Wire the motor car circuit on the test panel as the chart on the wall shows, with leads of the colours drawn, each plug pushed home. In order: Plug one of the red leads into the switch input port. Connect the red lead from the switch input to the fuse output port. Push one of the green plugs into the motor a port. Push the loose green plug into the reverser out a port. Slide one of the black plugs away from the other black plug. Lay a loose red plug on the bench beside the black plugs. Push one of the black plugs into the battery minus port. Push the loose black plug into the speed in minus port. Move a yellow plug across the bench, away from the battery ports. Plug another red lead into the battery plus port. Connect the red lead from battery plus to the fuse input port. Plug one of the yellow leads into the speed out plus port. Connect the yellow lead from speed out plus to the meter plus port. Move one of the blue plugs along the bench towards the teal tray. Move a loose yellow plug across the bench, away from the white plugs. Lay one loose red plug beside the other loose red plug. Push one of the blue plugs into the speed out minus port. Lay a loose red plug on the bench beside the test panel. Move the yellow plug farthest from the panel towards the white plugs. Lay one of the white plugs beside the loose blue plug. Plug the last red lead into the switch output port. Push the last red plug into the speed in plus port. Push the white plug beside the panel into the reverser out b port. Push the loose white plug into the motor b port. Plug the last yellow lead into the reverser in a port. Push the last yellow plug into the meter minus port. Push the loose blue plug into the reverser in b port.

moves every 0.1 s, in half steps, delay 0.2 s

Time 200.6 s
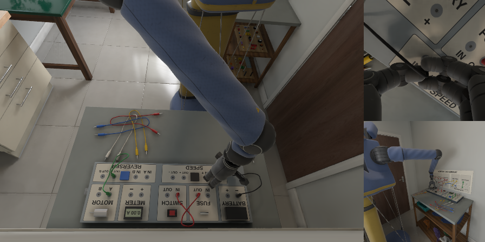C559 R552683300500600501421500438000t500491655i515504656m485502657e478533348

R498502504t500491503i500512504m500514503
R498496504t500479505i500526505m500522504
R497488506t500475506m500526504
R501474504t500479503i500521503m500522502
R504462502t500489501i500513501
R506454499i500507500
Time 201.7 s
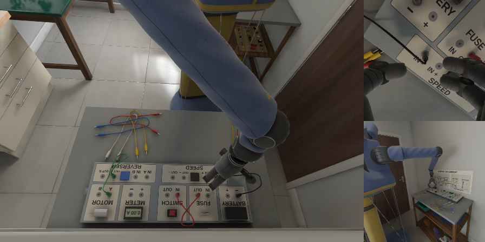C559 R553671298500600500421500438050t500463660i515535661m485535662e476525348

R514438488
R511450491
R506468497
hold
R502498502
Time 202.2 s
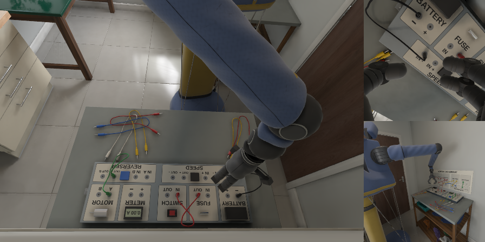C559 R556654294500600500421500438050t500463660i515535661m485535662e477516349

hold
R505498507t500505499i500496499m500496499
R516500532t500506499i500495499
R531500560500502500500m500496499
R542502580506514501500t500503499i500494499m500495499e506510497
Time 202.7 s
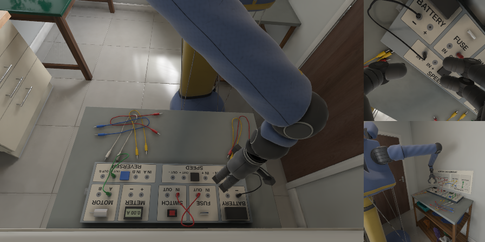C559 R557653294499600501421500438048t500464660i515535661m485535661e478515349

R547504593512530500500t500506499i500494499m500494499e515520494
R552506597518540500500t500505500i500495500m500494500e513526494
R552506597520544503500i500495500m500495500
R550506595522546505500t500502500i500495500m500495500
R548506595523548507500t500502500i500495500m500495500
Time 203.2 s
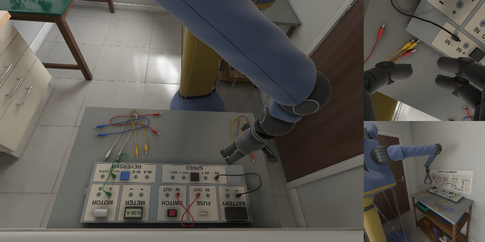C559 R566654313500600507413503451033t500471658i515527660m485527660e479518348

R549508591523548509500t500503500i500495500m500495500
R547508591523548511500t500504500i500495500m500495500
R549510591523548511500t500504500i500495500m500495500
R547516593525546513500t500504500i500495500m500495500
R547528591524544515500t500504500i500495500m500495500e529562496
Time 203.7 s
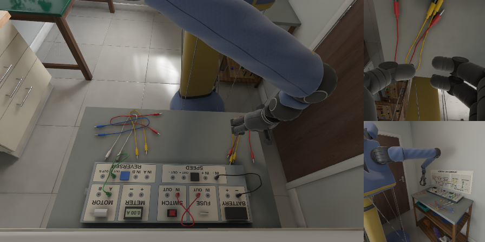C559 R581657342501596527400501500020t500476659i515519660m485519660e484529346

R544544584522542517500t500504500i500495500m500495500e535568496
R534570565520538517500t500504500i500495500m500495500e530578502
R523592543518534514500t500505500i500495500m500495500e528590506
R513596526511520507500t500505500i500495500m500495500e523578507
R506586515504508502500t500505500
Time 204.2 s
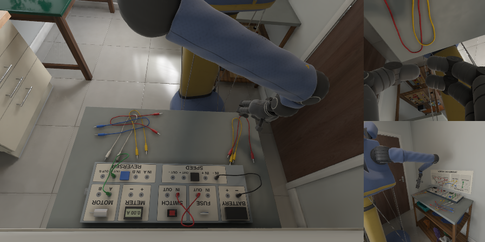C559 R591665363502590544408485536008t500482659i515512660m485512660e492546345

R503570510t500505500
R503554506t500505500
R500528502t500501498i500498499m500498499
R500508502t500501498
Rt500500499
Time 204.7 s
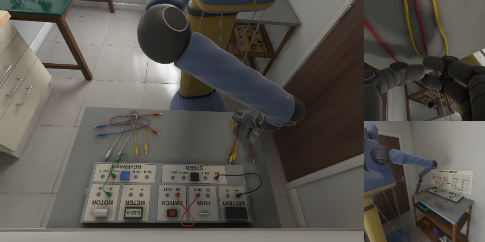C559 R594690369504586551414476546000t500490659i515507660m485507660e498562347

hold
hold
R502502502
R502508502
R502510502
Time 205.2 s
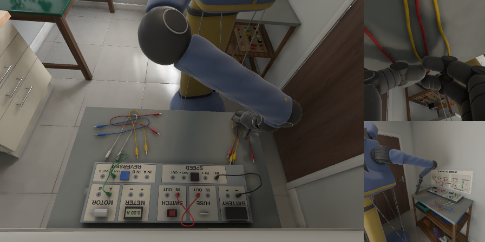C559 R594691369504586550414477546000t500490658i515506659m485506660e498563347

R500508502
R500508502
R502508500
R502508500
R502496502i500498500m500498500
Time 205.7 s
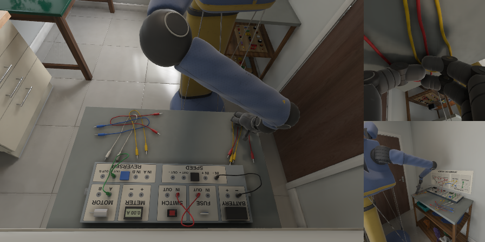C559 R594694369504586550414477546000t500490658i515506659m485506660e498565347

hold
hold
hold
hold
hold
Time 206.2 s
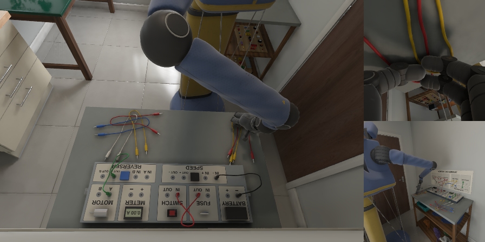C559 R594695369504586550414477546000t500490658i515505660m485505660e499565348

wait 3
R497498479
R490498456
R486498450
R488498452
R488496454
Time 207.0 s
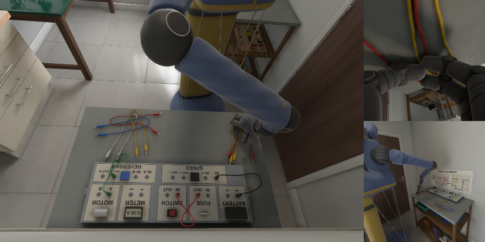C559 R593694365504586550414477546000t500490658i515505660m485504660e499564347

R486498454
R482498453
R480496451
R478496451
R484498454
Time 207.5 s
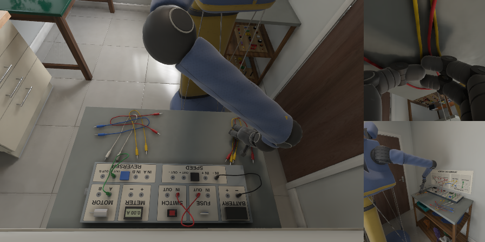C559 R589695351504586551414477546000t500490658i515505660m485504660e501562346

R512498471
R542498489
R555498499
R552496501
R524492501
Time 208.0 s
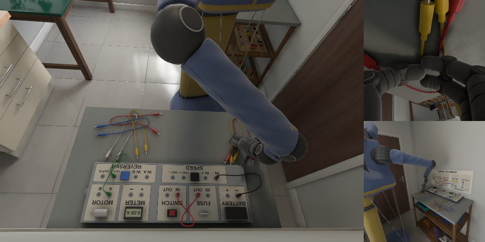C559 R589695340504586551414477546000t500490658i515505660m485504660e507561346

R498484502
R486466502
R485448504
R493432505e481458493
R500424502i500501500m500501500e493438491
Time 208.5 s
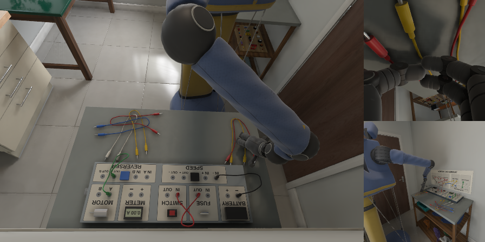C559 R594691339504586550414477546000t500490658i515505660m485504660e509559345

R502430502e503432490
R502442502
R502466502m500500499
hold
Ri500499500
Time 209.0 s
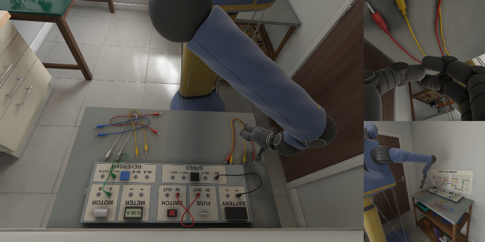C559 R593673340504587550414477546000t500490658i515506660m485505660e505544343

hold
hold
hold
hold
R501498504
hold
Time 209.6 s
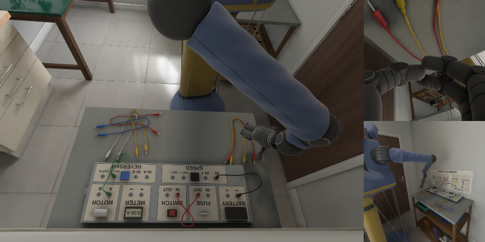C559 R593672340504586550414477546000t500490658i515505660m485505659e505543343

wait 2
R501470496i500501500m500501500
R498442488498504500500t500495500i500507500m500507501
R492430465494510501500t500490501i500513501m500513501
R487440444492518501500t500489500i500514500m500513500
R485482428490524501500m500509500
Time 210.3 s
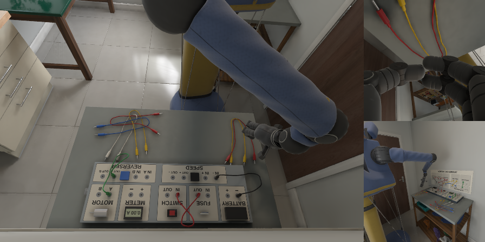C559 R592665337505587549415478548000t500488658i515509660m485509660e502540343

R482530421490526503500
R487570444490526503500t500499500
R496592471490524501500
R497590490490518501500
R499578496492512499500e499550506
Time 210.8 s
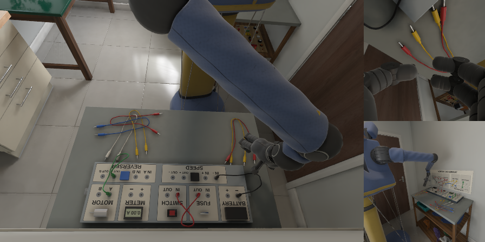C559 R588670319513591539429481568020t500478658i515521660m485520660e497541344

R500564500494506499500
R502550502
R502528502
hold
hold
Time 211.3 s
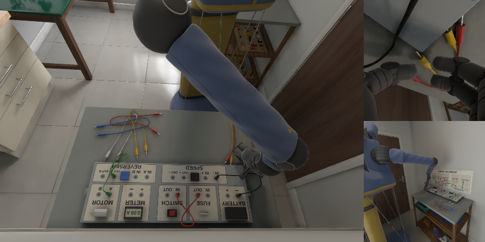C559 R588689318516592535434484574020t500478658i515521660m485521660e497553345

hold
R501500504
R503504506
R505506509
R507506507
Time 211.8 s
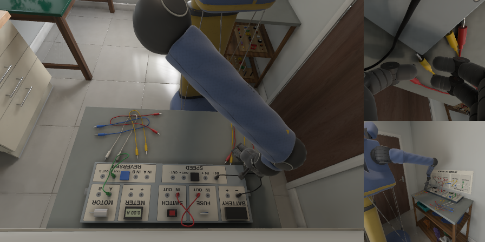C559 R588689318516593534434485574020t500478658i515521660m485521660e497554345

R507506507500498500500
R505506509
R505506509
R505506507500498500500
R505506507
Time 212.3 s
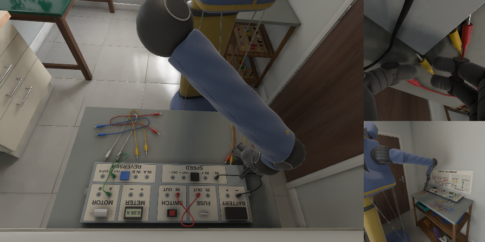C559 R590692319516593534434484573020t500478658i515521660m485521660e498556346

R505506507
R505508505
R503508504
R503506504
R503506504
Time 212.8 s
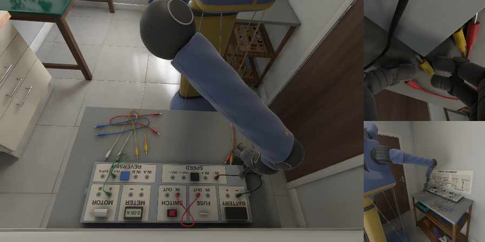C559 R591695320516592535433484573020t500478658i515521660m485521660e500557346

R505508505
R502496502
hold
Rt500499501
hold
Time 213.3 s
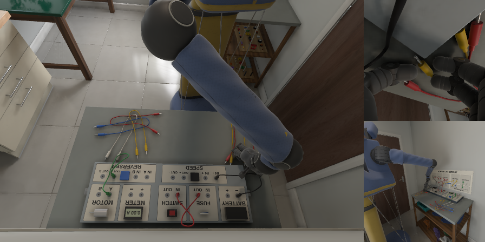C559 R591696321516593534433484573020t500479658i515521659m485521660e500558346

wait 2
Rt500502500i500498500m500498500
Rt500505500i500496500m500495500
R500500502i500496500
Rt500504500i500496500m500495500
Rt500498500i500496501m500501500
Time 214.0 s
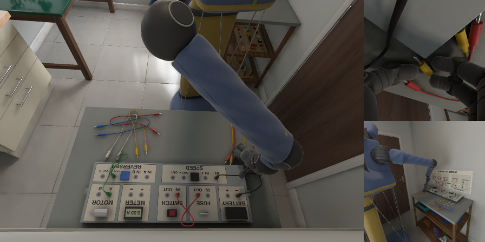C559 R591696321516592535433484573017t500480658i515519660m485519660e500558346

Ri500496501
Ri500496501
Ri500495500
Ri500495500
Ri500495500
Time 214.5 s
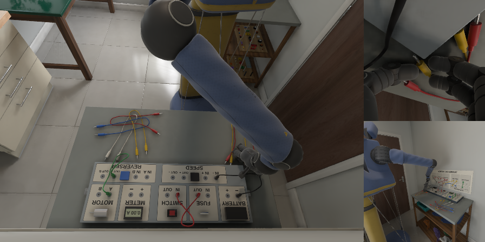C559 R591696321516593535433484573013t500480659i515514660m485518660e500558346

Ri500496501
Ri500496501
Ri500496501
Ri500496501
Ri500496501
